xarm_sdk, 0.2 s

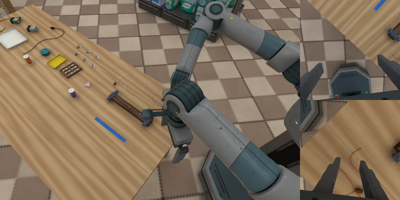R 554 -347 48, -1 -2 -100, 98 -20 -1, 45. L 678 -90 298, 0 0 -100, 0 -100 0, 128. Camera 821 119 899, -16 -54 -83, -97 23 4
right.set_servo_cartesian([553.6, -347.0, 47.8, -179.7, 1.0, 78.5])
right.set_gripper_position(299)
left.set_servo_cartesian([677.9, -90.1, 297.9, -179.9, 0.1, 0.1])
left.set_gripper_position(850)

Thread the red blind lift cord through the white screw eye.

right.set_servo_cartesian([557.6, -345.1, 36.4, -179.9, 0.6, 76.7])
left.set_servo_cartesian([677.2, -90.3, 298.3, -179.9, 0.0, 0.1])
